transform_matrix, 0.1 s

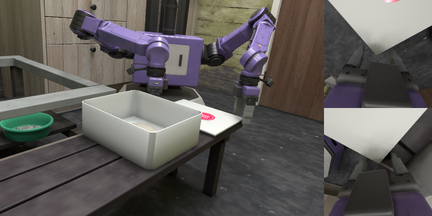R 501 -92 319, 0 0 -100, 100 -1 0, 73. L 536 238 318, 0 0 -100, -100 0 0, 75. Camera 1410 -181 640, -94 13 -33, 10 99 9
right matrix: 0.005 1.000 -0.001 0.501 1.000 -0.005 -0.005 -0.092 -0.005 -0.001 -1.000 0.319; gripper: 0.073
left matrix: -0.001 -1.000 -0.003 0.536 -1.000 0.001 0.001 0.238 -0.001 0.003 -1.000 0.318; gripper: 0.075

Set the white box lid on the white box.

right matrix: 0.005 1.000 0.000 0.501 1.000 -0.005 -0.004 -0.092 -0.004 0.000 -1.000 0.317
left matrix: 0.000 -1.000 -0.002 0.536 -1.000 0.000 0.001 0.238 -0.001 0.002 -1.000 0.316
